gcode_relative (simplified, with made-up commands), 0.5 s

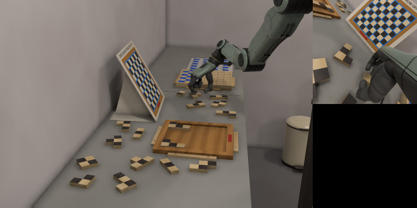R 625 -288 35, 2 3 -100, 57 82 4, 19, tips 22 29 128, 23 83 130, 8 53 90, -14 49 80. Base. Camera -428 1294 660, 61 -72 -34, -76 -65 0

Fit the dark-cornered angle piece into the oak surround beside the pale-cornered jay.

G91 G1 X0.0 Y0.0 Z0.0 A0.0 B0.0 C0.0 S19.3
M100 (base) 37.3 0.0 -0.1
